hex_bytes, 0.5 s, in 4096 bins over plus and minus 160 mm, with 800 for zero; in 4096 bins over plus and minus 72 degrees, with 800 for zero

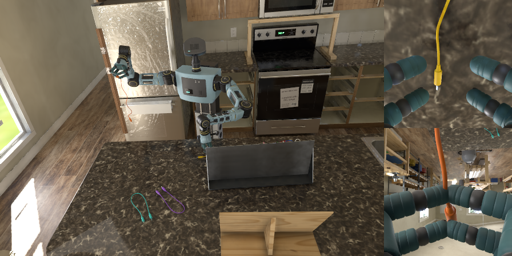R -543 661 1695, -15 58 -80, 98 0 -18, 0, tips 19 -4 108, 19 5 108, -19 4 105, -19 -6 105. L 4 1081 1408, 4 100 1, 19 0 -98, 36, tips 19 26 110, 19 -26 110, -19 -26 111, -19 26 111. Base. Camera 1146, -5 54 84, 100 8 0

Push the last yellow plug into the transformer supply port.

8008027FD800800800FEC8008008008008008008008008008008008007957CB9128057FF832AD3800800800800800800800800800800800800800800800
